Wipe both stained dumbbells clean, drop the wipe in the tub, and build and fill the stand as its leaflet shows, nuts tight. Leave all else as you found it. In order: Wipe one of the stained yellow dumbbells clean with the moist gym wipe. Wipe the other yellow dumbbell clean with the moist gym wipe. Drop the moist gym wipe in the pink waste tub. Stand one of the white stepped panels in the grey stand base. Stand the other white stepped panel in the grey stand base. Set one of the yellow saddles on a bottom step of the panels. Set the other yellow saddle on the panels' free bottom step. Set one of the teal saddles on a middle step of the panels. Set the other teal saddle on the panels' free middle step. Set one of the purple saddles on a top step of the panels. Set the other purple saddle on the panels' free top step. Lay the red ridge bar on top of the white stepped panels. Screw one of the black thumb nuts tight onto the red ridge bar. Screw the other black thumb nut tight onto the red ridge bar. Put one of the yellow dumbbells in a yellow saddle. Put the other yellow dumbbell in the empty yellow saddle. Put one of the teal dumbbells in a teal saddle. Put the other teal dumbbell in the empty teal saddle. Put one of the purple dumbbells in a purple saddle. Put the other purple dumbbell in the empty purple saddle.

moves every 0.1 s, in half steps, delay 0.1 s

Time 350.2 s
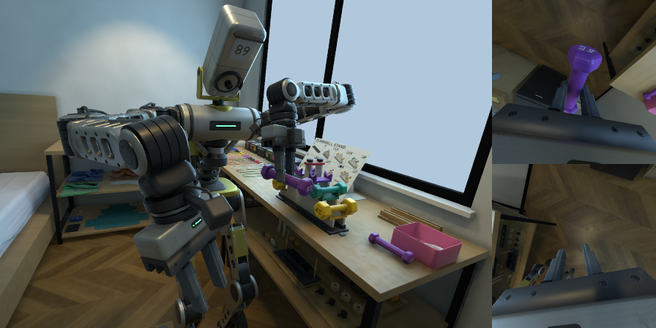C515 R496565321534594500453517414032e423521371 L529545392511594469577512562024e576492456

R503500499 B500500551
L501496503 B500500557
B500500562
B500500566
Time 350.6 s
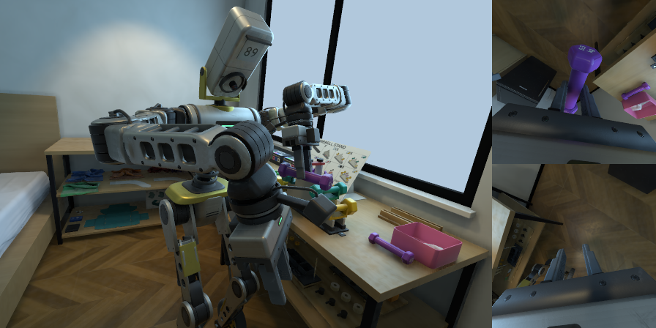C515 R523565327534594506468517407032e442521365 L544545403516594471566512574024e580492473

B500500570
B500500573
R501500501 B500500577
B500500579
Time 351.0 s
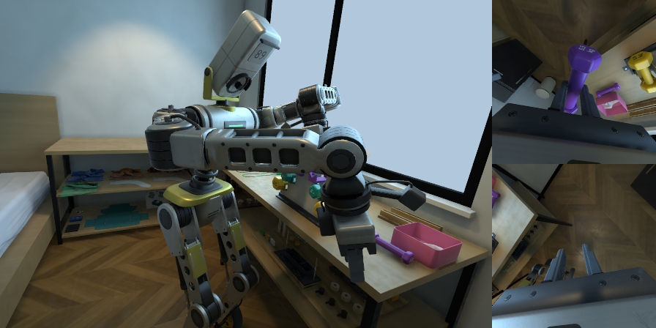C515 R556565342532594513489517402032e468521361 L560545421522594475548512587024e580492496

B500500580
B500500581
B500500582
B500500582
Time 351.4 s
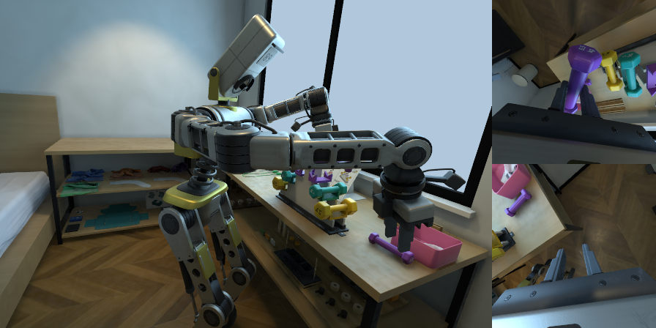C515 R589565368527594520514517402032e499521365 L573545445527594482525512596024e573492523

B500500580
B500500578
B500500576
B500500573
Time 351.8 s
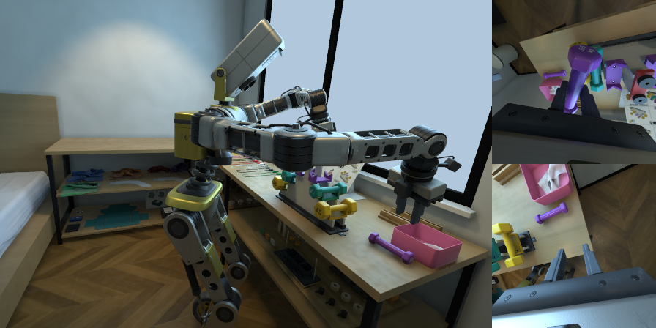C515 R614565401521594526537517409032e527521375 L579545471531594489501512599024e560492547

B500500569
B500500565
B500500560
B500500555
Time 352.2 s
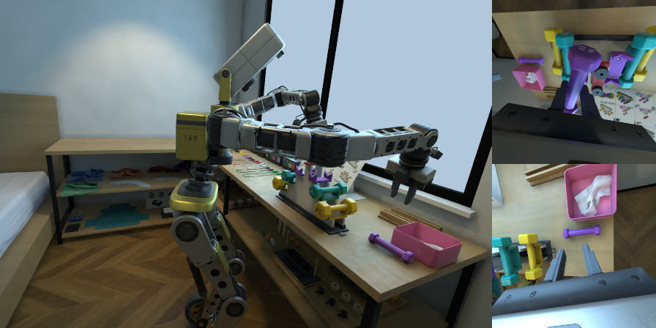C515 R628565433515594530556517419032e550521390 L579545495532594495480512597024e544492565

R498498498 B500500549
B500500543
B500500537
B500500530
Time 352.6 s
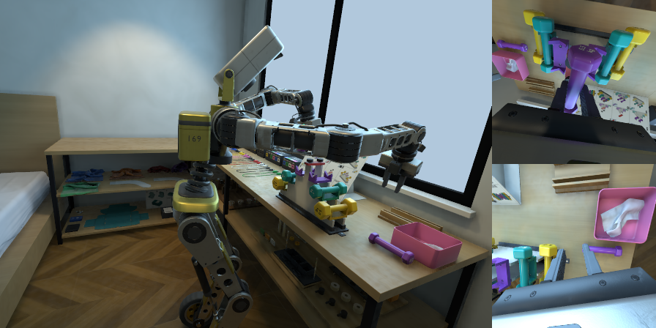C515 R633565456511594532567517428032e563521403 L577545510533594500466512593024e531492575

R500500498 B500500522
L501496498 B500500515
R499500496 B500500508
L501498498
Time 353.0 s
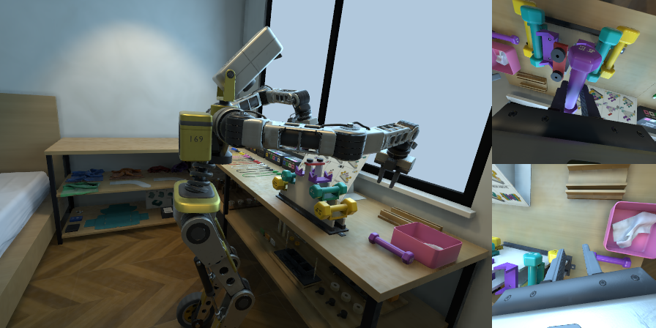C515 R635565466509594533571517432032e569521410 L575545517533594502460512591024e524492580

hold
R500500500
hold
L498496499
hold
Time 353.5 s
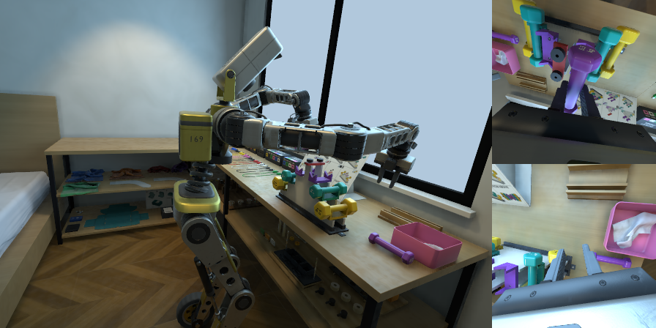C515 R635565466509594533571517432032e569521410 L575545517533594502460512591024e524492580

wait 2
L500516500
L500538500
L498556499
L500560500
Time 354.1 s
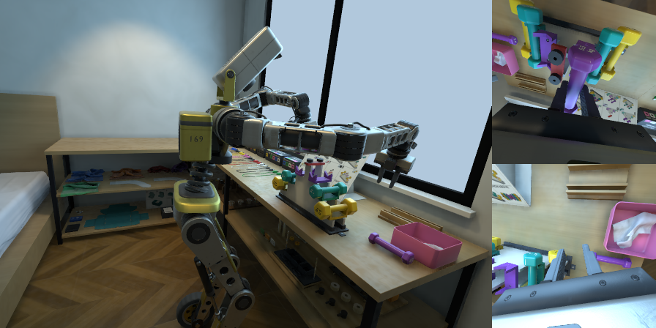C515 R635565466509594533571517432032e569521410 L575549517533594503460511591024e525494580

L498554499
L498538499
L498518499
L498504499
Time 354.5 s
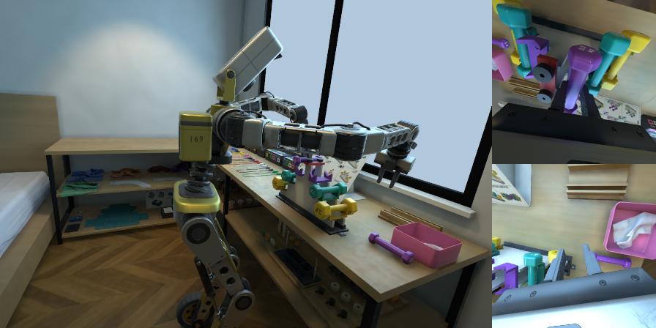C515 R635565466509594533571517432032e569521410 L575561517533594503460512591024e527500580

hold
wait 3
L500494500
hold
hold
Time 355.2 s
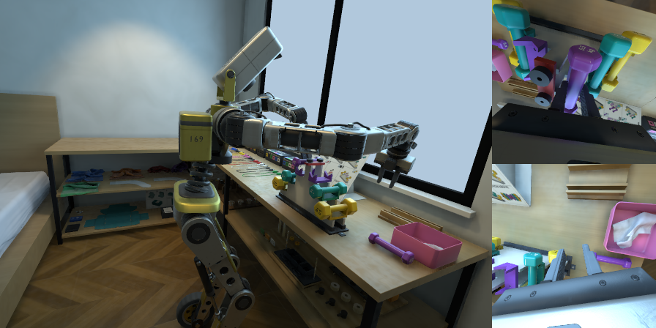C515 R635565466509594533571517432032e569521410 L575562517533594502460512591024e527500580

hold
L500496500503498503500
L498494499506498508500
L499496498507500510500
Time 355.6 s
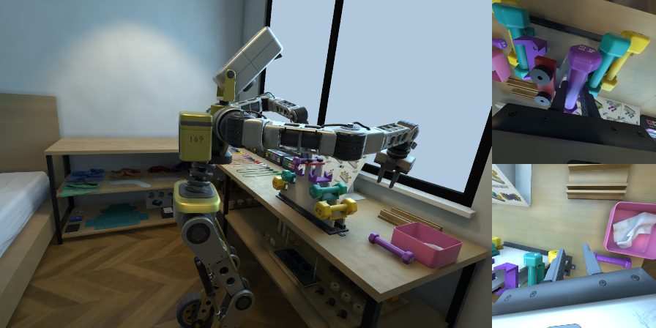C515 R635565466509594533571517432032e569521410 L575562517531595504459509591024e527500580

L500500500508500509500
hold
hold
hold
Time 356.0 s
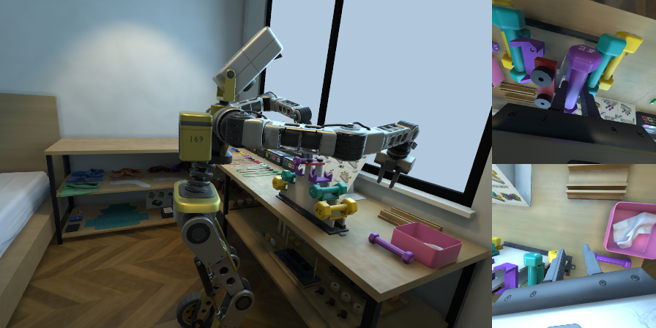C515 R635565466509594533571517432032e569521410 L575562517526596508459503591024e529499576

L500500500499500496500
L500504500498500491500
L498508499498502491500
L498510499
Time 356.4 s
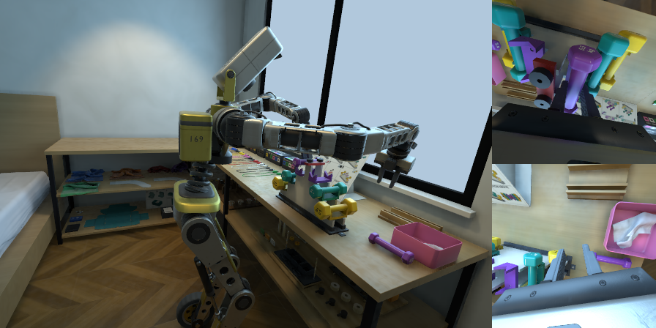C515 R635565466509594533571517432032e569521410 L575563517530595507459506591024e529499577

L498514499499500498500
L500516500
L500516500
L500514500
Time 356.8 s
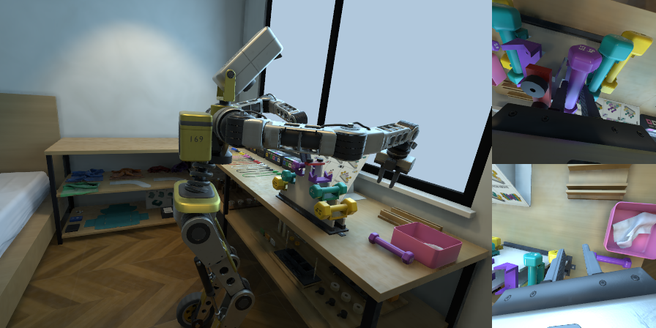C515 R635565466509594533571517432032e569521410 L575567517531595507459507591024e529501578

L498508499
hold
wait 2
L500502500499500502510
L500502500499500502508
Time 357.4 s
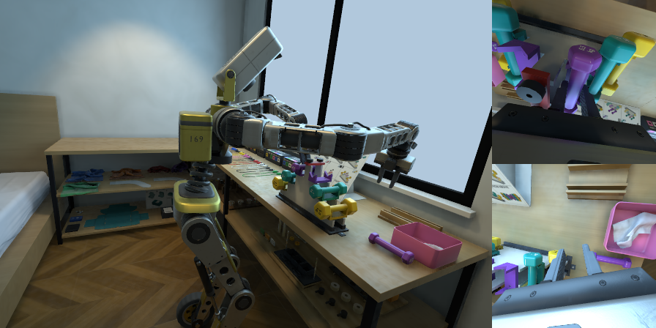C515 R635565466509594533571517432032e569521410 L575568517532595507459507591024e529502578

hold
L500502500
hold
hold
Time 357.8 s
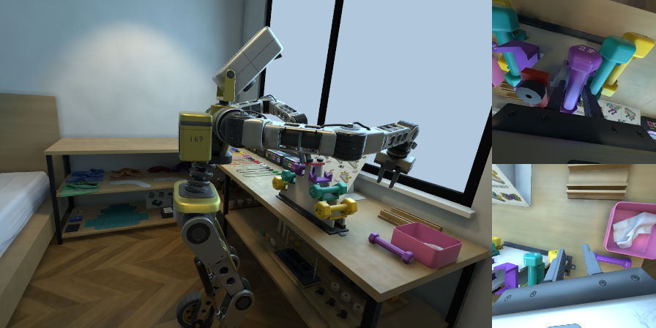C515 R635565466509594533571517432032e569521410 L575569517531595506459507591032e529503578

hold
R499504496498494499500 L494484498
R497510489496486501500 L490468497
R495518480495478503500 L490454499
R497524474493470502500 L492448500e487468500
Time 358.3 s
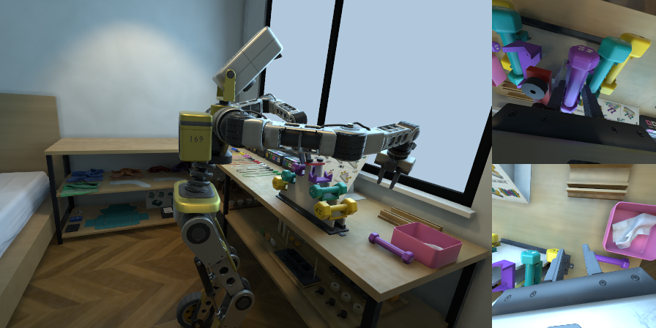C515 R635566465507595532575516435032e569521411 L574565516531595506459507591032e528501578

R496526472492466500500 L496444501
R494526471490464499500 L497442503
R496526470490464499500 L496454513
R496526470490464499503 L493474525499500504500
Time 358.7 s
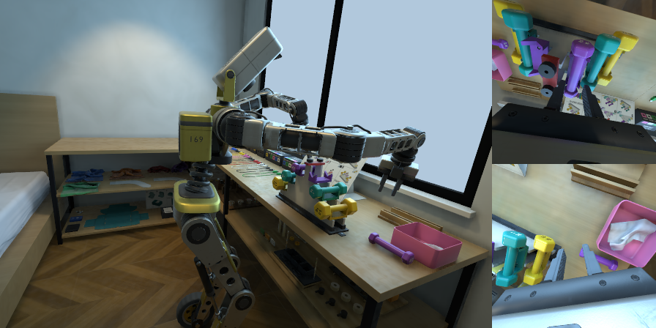C515 R634571459499596527588513455032e569523412 L572553517531595506459507591032e525494579

R499528468490464499500 L488496540500500506500
R499528468490464497500 L482514555500500508500
R496526470490464497500 L477528572497500512500
R496526470490464497500 L474536584496500513500
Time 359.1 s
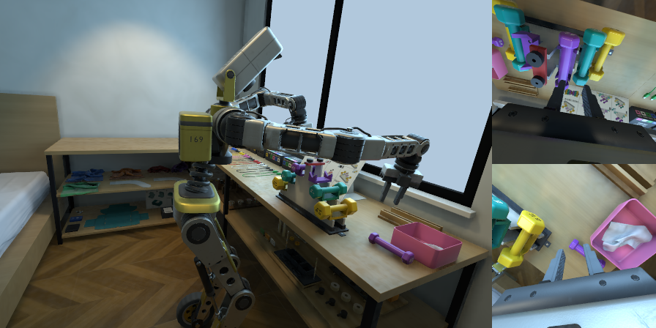C515 R633577452494598519598510480035e570524414 L570551525527596506459506591032e521495586

R498526470491464495500 L470538587498500514500e447526562
R499526468492464493500 L470538587499500512500e445524555
R499526468492466493500 L470538587499500512500
R501528469492466493500 L470538587498500514500
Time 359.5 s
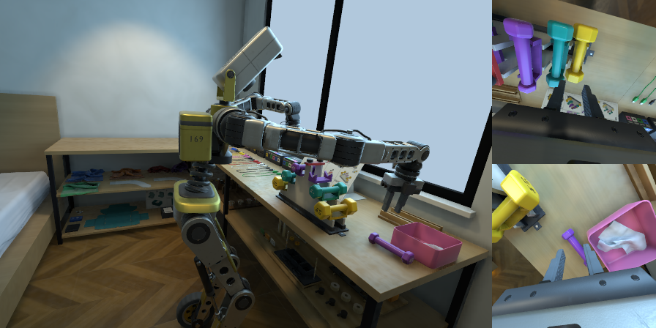C515 R633583445494599510600506508035e569526412 L563559544518598503459504591032e509501599

R501530469493464494500 L472536588498500514500
R500530471493464494500 L472536588498500514500
R501534475493470494500 L472534583499500512500
R499538481495476494500 L474532576499500512500
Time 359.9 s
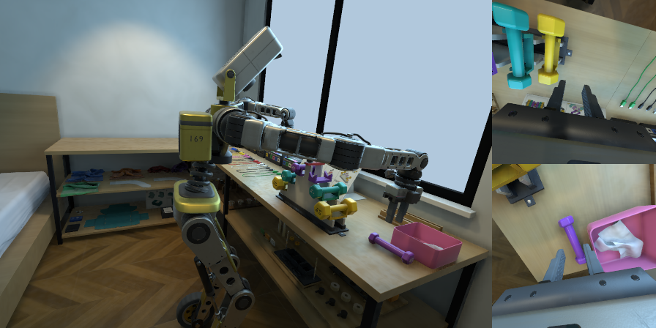C515 R633590438497600503594502534035e568528409 L557568564507600501459502591032e497508608

R500540487497484495500 L481524559499500510500
R500536492 L488518540e479502507
R501522496500498500500 L494508521499500502500
R500506500
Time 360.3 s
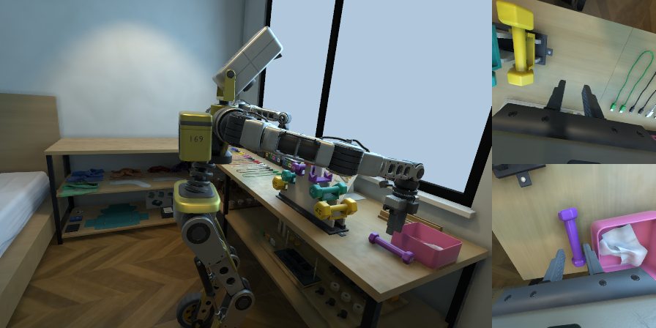C515 R633598435500600500589500546035e567531407 L552573577500600500459500591032e489512611

hold
hold
hold
hold
R500516500
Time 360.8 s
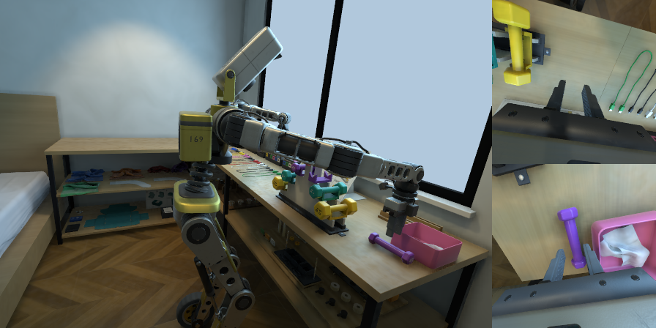C515 R633599435500600500589500546035e567532408 L552573578500600500459500591032e488512611

R500536500
R499556502
R499562502
R500554500
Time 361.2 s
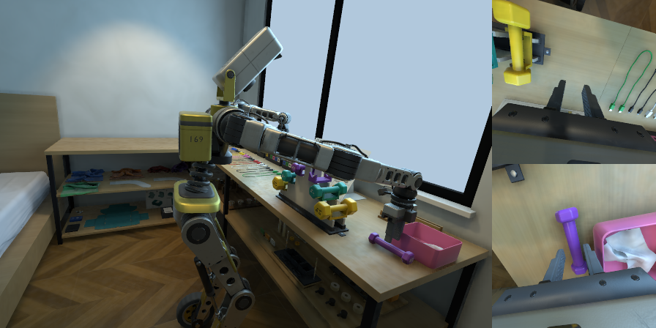C515 R632606435499600500589500546035e567535409 L552573578500600500459500591032e488511611

R500538500
R500520500
hold
hold
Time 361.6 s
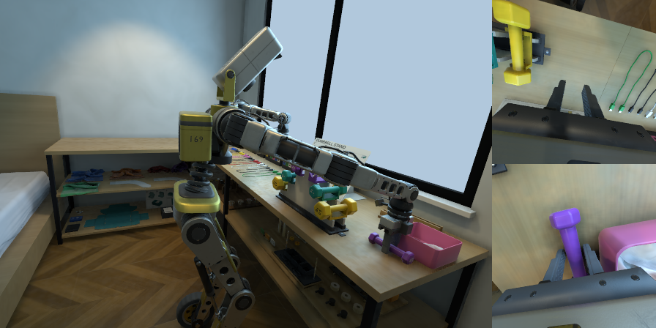C515 R632615435499600500589500546035e567540413 L552573578500600500459500591032e488511611

R500498500500502500465
hold
R500500500
hold
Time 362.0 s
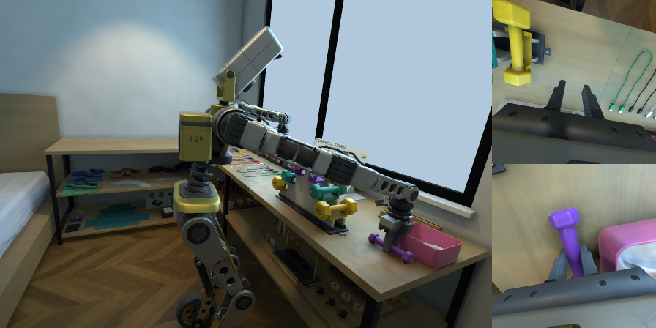C515 R632615435499600500589500545024e567540413 L552573578500600500459500591032e488511611

hold
hold
R500480500
R500458500
R502428501
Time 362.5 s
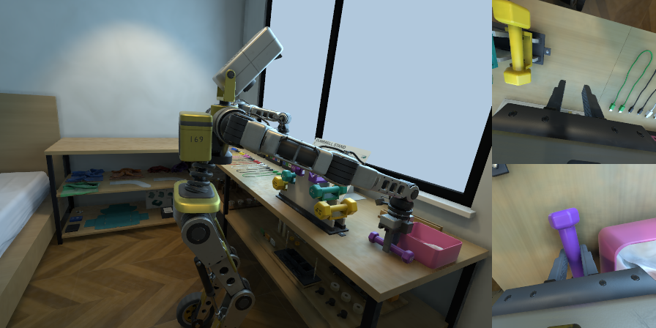C515 R632613435499600500589501545024e567539412 L552574578500600500459500591032e488512611

R499408502500498500500
R493410510501492498500
R484424520501486498500
R475438530500478500500
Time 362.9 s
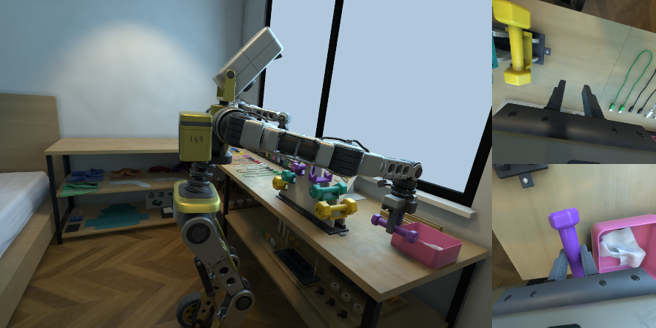C515 R631595437500600500587500549024e567531406 L552573578500600500459500591032e488511611

R467446541502470499500
R463452548502466499500
R461454549502464499500
R460454551502462499500
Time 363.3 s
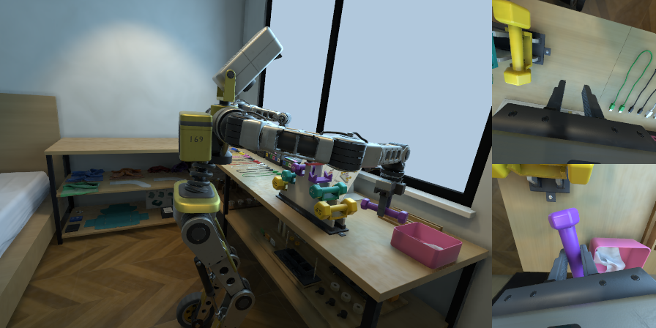C515 R624584446501600502573498568024e565526402 L552573578500600500459500591032e489511611

R460456551502464499500
R460458551502464499500
R460460551502464499500e503478503
R460460551502464499500
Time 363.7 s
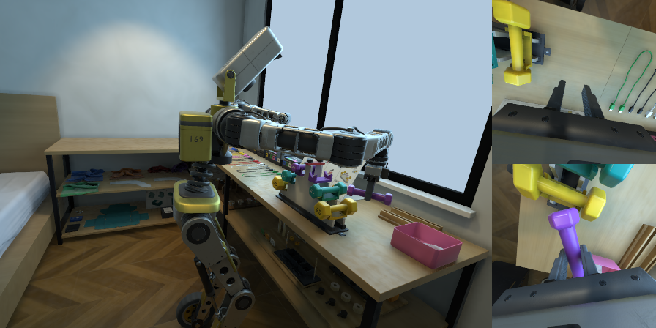C515 R615575457502600504551496586024e565523401 L552573578500600500459500591032e489511611

R458460550502462499500
R458462552504462499500
R460462551504464499500
R460464551502464501500
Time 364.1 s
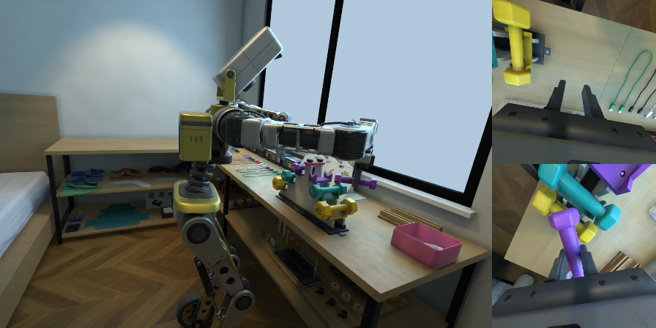C515 R606567468502600507524493597024e566519404 L552573578500600500459500591032e489511611

R458466550502464501500
R458470550504464501500
R458472550504464501500
R460474551504464499500
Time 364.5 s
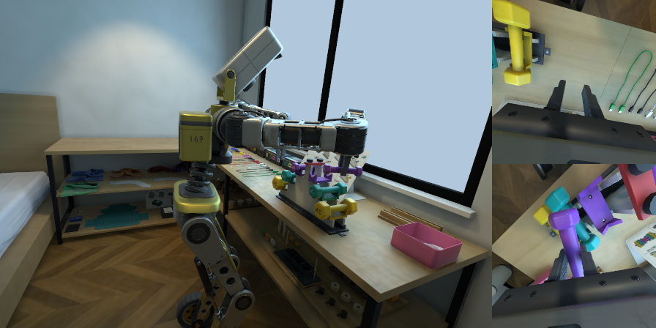C515 R597560480499600509496491600024e568517409 L552573578500600500459500591032e489511611

R460478551504464499500
R459484548502464501500
R462490545502466501500
R469502535502474501500
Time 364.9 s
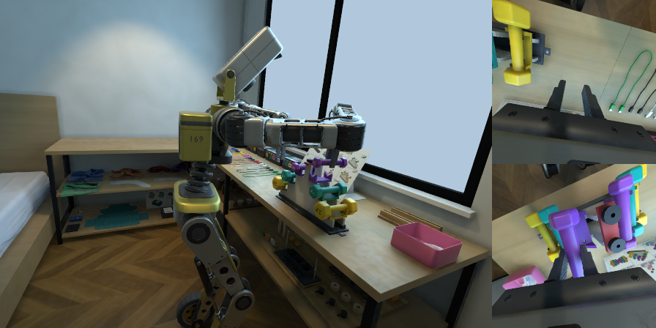C515 R588557491497599510469489594024e570516416 L552573578500600500459500591032e489511611

R478516525502482501500
R488528513502490501500
R496532505
R500520500
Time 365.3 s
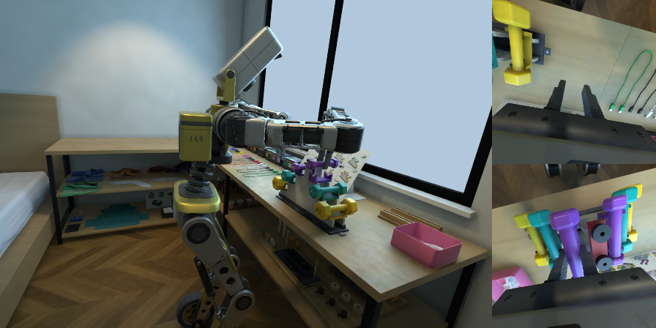C515 R584561495495599511458488590024e571518420 L552573578500600500459500591032e489511611

R500504500500500500500
hold
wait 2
R498504499
R498514499502502501500
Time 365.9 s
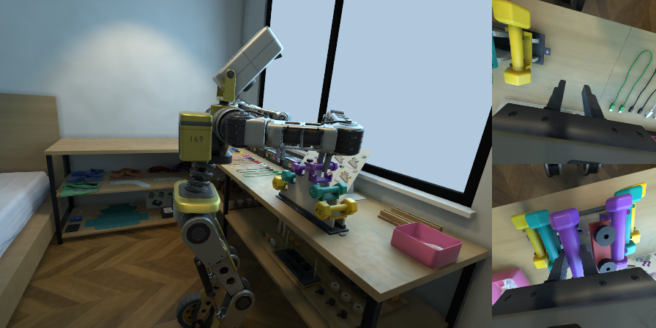C515 R584564496495599511458488590024e571519420 L552573578500600500459500591032e489511611

R498520499
R498520499
R500518500
R500516500
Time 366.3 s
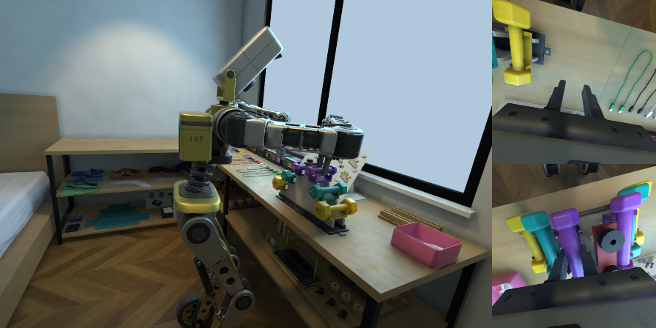C515 R584568496495599512458487590024e571521419 L552573578500600500459500591032e489511611

hold
R498500499
hold
R500498500
R500500500500500500510
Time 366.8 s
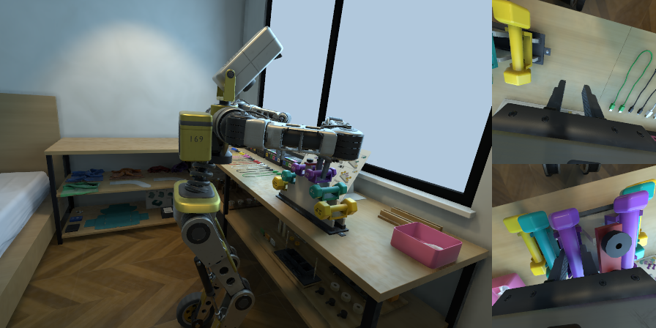C515 R583570496495599512458487590024e571523419 L552573578500600500459500591032e489511611

R500500500500500500508
hold
hold
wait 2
R501486498
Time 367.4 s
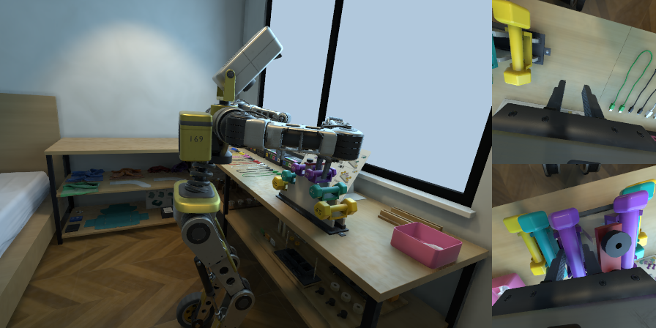C515 R583570496494599512458487590032e571523419 L552573578500600500459500591032e489511611

R502470494
R502456494e498472493 L500500500
R501448496
R501444498
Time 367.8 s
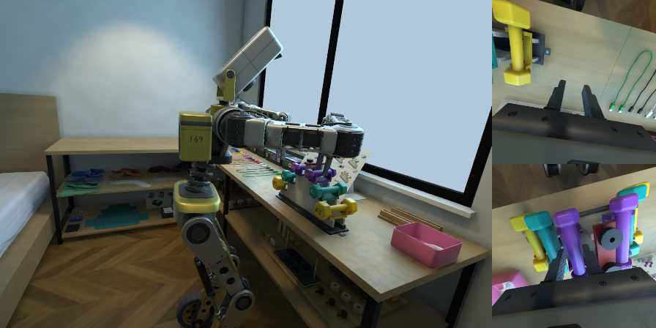C515 R584564495495599512458487590032e571519418 L552574578500600500459500591032e489512611

R499444498500500500505
R492448491
R482456482496500499516
R470468468492500498500
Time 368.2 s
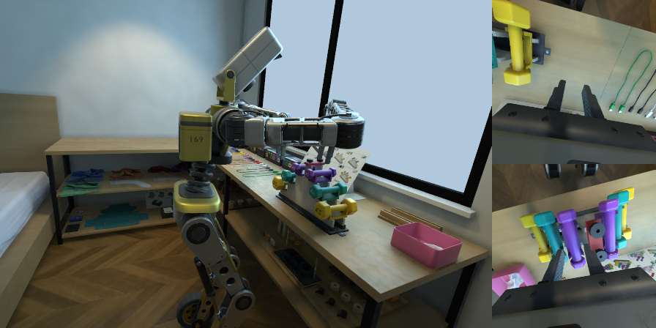C515 R583552494495599512459487590037e571514418 L552574578500600500459500591032e489512611

R457480456490500497515
R449488446489500495500
R445490445489500495507
R455494456490500497500
